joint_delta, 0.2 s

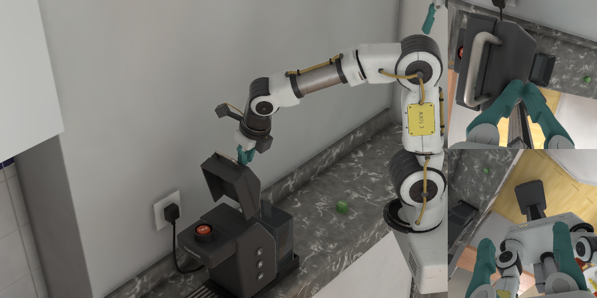R joints 16 26 89 61 151 -115 -121, 339 46 607, 0 0 -100, 0 -100 0, 72. L joints 88 -3 12 115 -165 -53 -44, 194 534 398, 26 21 -94, 63 -78 0, 0. Torso joints 946. Camera -1199 661 1353, 83 -5 -55, -9 -99 -6

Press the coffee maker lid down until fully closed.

R497501498498499499501500 L522549478445505484455500
